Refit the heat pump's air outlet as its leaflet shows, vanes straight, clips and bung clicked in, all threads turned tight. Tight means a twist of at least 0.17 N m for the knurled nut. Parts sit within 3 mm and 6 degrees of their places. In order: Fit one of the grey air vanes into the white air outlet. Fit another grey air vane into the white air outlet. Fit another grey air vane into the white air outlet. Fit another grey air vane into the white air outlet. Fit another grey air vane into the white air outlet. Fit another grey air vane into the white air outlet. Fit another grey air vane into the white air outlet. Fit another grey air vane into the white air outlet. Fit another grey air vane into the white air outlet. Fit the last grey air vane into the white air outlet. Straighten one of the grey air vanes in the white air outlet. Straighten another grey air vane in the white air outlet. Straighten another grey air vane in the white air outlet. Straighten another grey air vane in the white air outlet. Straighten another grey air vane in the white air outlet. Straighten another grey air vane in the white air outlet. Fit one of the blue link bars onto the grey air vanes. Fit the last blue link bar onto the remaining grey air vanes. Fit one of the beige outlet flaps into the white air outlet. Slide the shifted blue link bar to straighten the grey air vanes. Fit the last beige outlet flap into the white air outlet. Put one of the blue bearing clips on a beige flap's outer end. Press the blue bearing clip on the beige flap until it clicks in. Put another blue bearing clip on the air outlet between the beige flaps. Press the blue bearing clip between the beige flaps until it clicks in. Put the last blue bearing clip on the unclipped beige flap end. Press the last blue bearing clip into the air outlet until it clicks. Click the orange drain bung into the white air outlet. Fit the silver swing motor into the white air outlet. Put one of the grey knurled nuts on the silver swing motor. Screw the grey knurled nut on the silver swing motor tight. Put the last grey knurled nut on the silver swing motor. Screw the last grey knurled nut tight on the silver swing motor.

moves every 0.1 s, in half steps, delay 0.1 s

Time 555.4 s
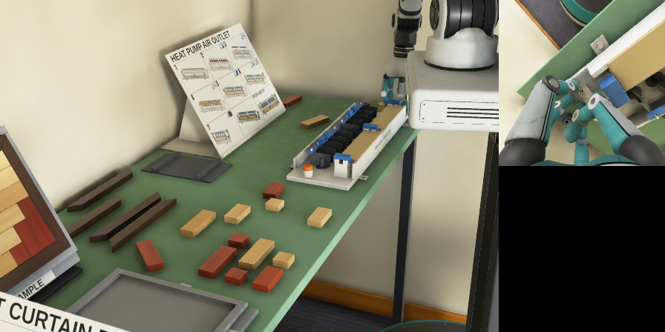C524 R608667730496600492410500544030t500478647i480507593m517517647r487518646l478493646e611523674

hold
hold
Rt500509500m494493500r506493500l508503500
Rt500521493m490487493r510487493l515505494
Rt500524489m489485490r511486490l517505490
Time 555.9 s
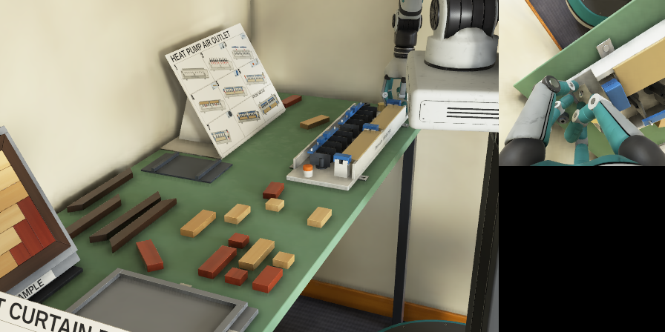C524 R608667730496600492407499537026t500480647i480507593m513517647r487517647l480494647e611523674

Rt500525485m489486489r510486489l517505489
Rt500524483m489487488r510487488l516505488
Rt500523483m490489488
Rt500523481r508487489l516503489
Rt500521483l516502489
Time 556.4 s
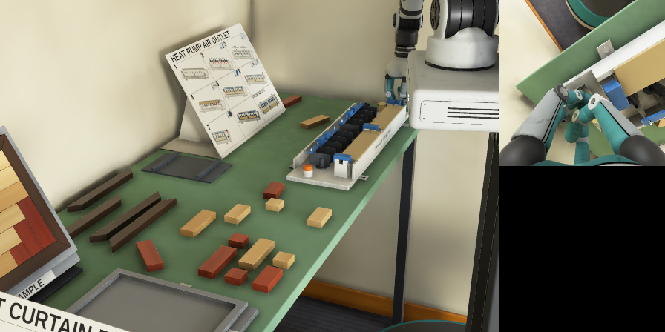C524 R609666729496600492407499537000t500497642i480507593m506504640r497508640l489500642e611523673

Rt500517486m488490489r507486489
Rt500515489m488490489
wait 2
R496504500499516498500t500515489
R496504500498534497500
R496504500498550497500
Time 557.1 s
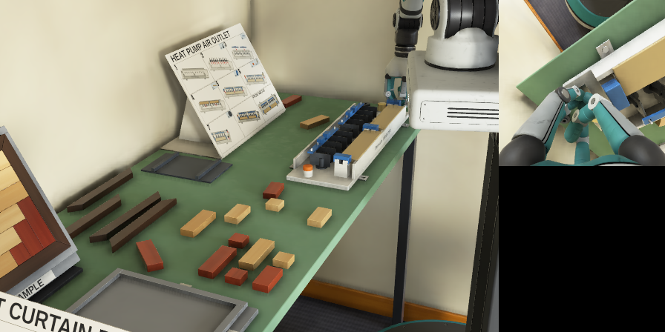C524 R609666729496600491409500541000t500496643i480507593m507503640r497508640l489499642e611523673

R496504500500560496500
R496504500499564494500t500521484
R496504500497564495500t500526479
R496504500497560495500t500522483
R496506500498554497500t500518485
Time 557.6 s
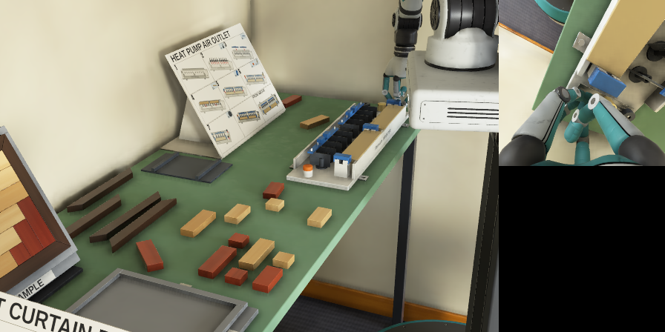C524 R609666729496600491447505584000t500498643i480507593m508504640r497508641l489500642e611523673

R497506502500544496500t500515487m488490489
R497504502501534497500t500514490
R497504502500520500500t500514490
R498504501500510500500
Rt500518487
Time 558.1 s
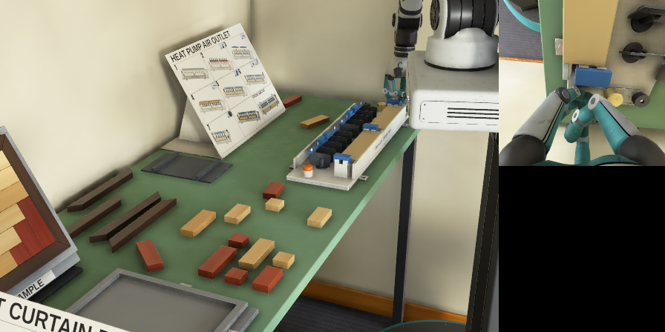C524 R609666729496600491475507596000t500496643i480507593m508503640r497508640l490499642e611523673

Rt500519486
hold
hold
R497506502501486502500
R497506502501472502500
R498506501501478502500
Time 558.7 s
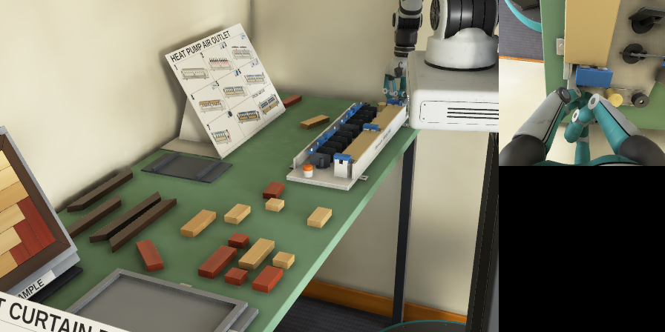C524 R609666729496600491466507594000t500497643i480507593m508504640r497508640l489500642e611523673

hold
Rm488490490
hold
Rt500500501m499505504r495503505l496496504
Rt500484504m505514507r490510506l489493505
Rm505514506
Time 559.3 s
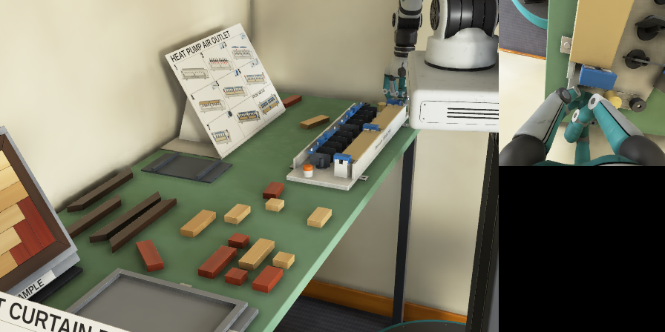C524 R609666729496600491462507592000t500497643i480507593m508504641r497509641l489499642e611523673

R497506499t500484504
Rt500484502m503506502r497503501l497499501
Rt500493499m506511504
Rt500498499m508514505
Rt500502500m509515505
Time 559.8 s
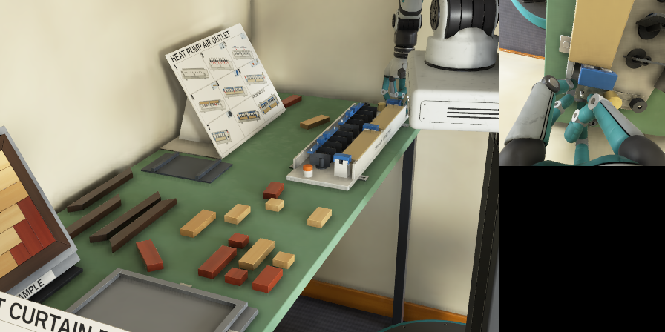C524 R609667730496600491462507592028t500474647i480507593m510515645r487518646l479493647e611523674

R497500499m510515505
Rm511514505
Rt500501500m512512504
Rm512509504
Rm512507504
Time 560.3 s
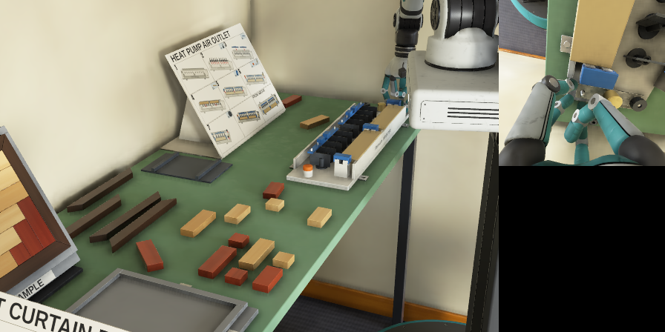C524 R609666730495600492462506593031t500476648i480507593m513520647r487518646l479493647e611523674

R495502498499498498500m512504503
R495500498500488500500m511502503
R495500498501474502500m510500502
R494498497502448503500m510499501
R495498496502428503500m508500500
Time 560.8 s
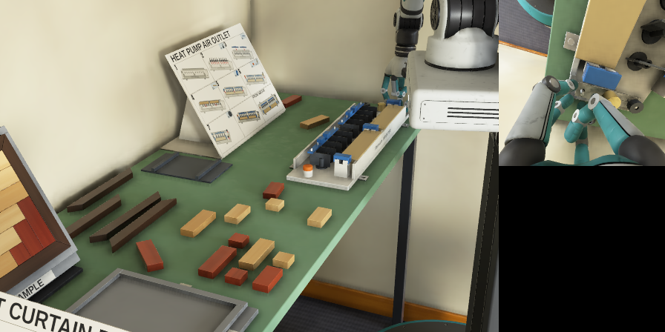C524 R609666730495600492445504583031t500476648i480507593m518516648r487518646l479493647e611523673

R496500497503420505500m501502499
R499502498503426505500m494501499
R501502497503444505500t500501499m492500499
R501502497502464503500
R501500497501484502500
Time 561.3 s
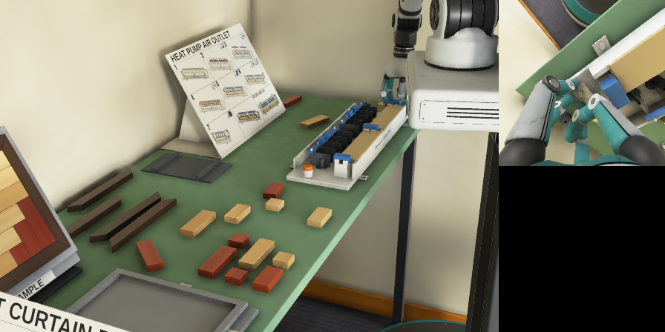C524 R608667730496600492408499540030t500477647i480507593m515518647r487518646l479493647e611523674

hold
R500498500500500500500m499500500
hold
Rt500510500m494493500r505493500l508503500
Rt500521493m490487493r510487492l515505493
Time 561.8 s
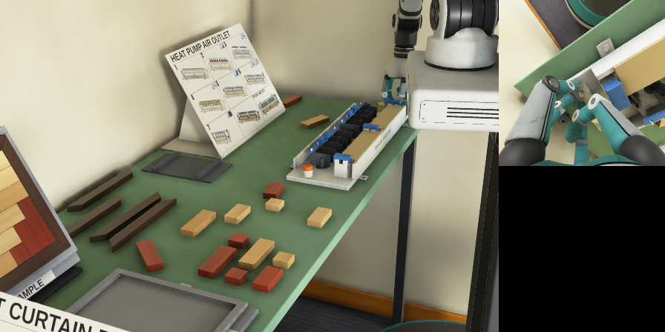C524 R608667730496600491407499538028t500478647i480507593m513518647r487518646l479493647e611523674

Rt500524489m489485490r511485490l517505490
Rt500525484m490486489r510486489l517505489
Rt500524483m490487488r509487489l516505488
Rt500524483m490489489r508487490
Rt500523482r507486490l516502489
